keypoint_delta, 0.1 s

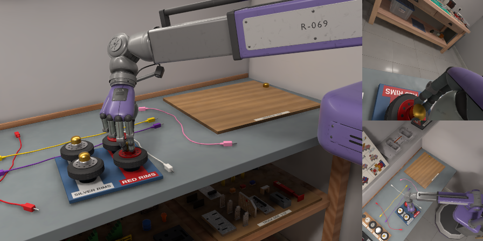R -137 368 785, 0 100 0, -7 0 -100, 18, tips 14 31 122, 24 64 123, 6 63 122, -8 31 78, -18 32 69. Base. Camera 447, -1 37 93, 100 3 0

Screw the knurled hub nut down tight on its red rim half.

R500500500509500481492500519t503520493i499492498m499492497r500499496l502499496 B500500500
